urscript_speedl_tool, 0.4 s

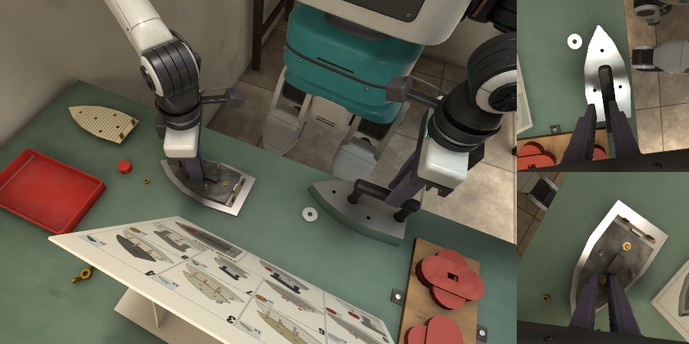R -107 543 331, 0 100 0, 2 0 -100, 15. L 255 459 241, 0 100 0, 40 0 92, 21. Base. Camera 580, 3 86 52, 100 -4 0

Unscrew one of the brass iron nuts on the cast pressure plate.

speedl(in_tool([0.001, -0.004, 0.000, 0.00, 0.00, 1.83]), a=5) # right
rq_move(225) # right
speedl(in_tool([0.000, 0.000, 0.000, 0.00, 0.00, 0.00]), a=5) # left
rq_move(214) # left
set_base([0.000, 0.000, 0.000])
